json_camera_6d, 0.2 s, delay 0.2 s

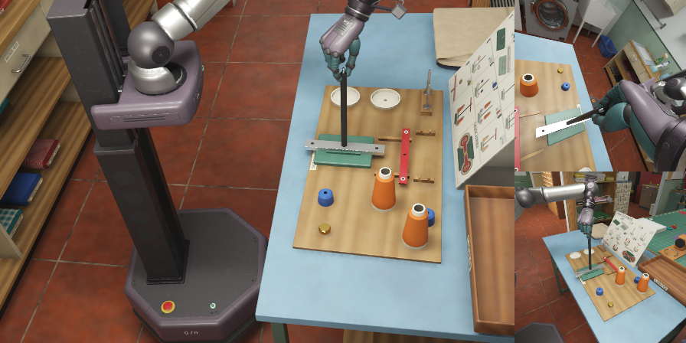R 203 -230 1441, 11 68 72, -80 49 -33, 3, tips 16 34 124, 16 59 125, 7 45 63, -10 42 56, -22 42 51. Base. Camera 1186, -11 -68 -73
{"arm": {"position": [0.203, -0.230, 1.441], "rotation": [0.582, 0.543, -0.605, -0.805, 0.490, -0.335], "gripper": 0.003, "thumb": [0.016, 0.034, 0.124], "index": [0.016, 0.059, 0.125], "middle": [0.007, 0.045, 0.063], "ring": [-0.010, 0.042, 0.056], "little": [-0.022, 0.042, 0.051]}, "base": [0.000, 0.000, 0.000]}

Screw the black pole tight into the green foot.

{"arm": {"position": [0.202, -0.230, 1.438], "rotation": [0.876, 0.275, -0.397, -0.469, 0.679, -0.564], "gripper": 0.005, "thumb": [0.016, 0.031, 0.124], "index": [0.016, 0.062, 0.125], "middle": [0.007, 0.045, 0.063], "ring": [-0.011, 0.042, 0.056], "little": [-0.022, 0.042, 0.051]}, "base": [0.000, 0.000, 0.000]}
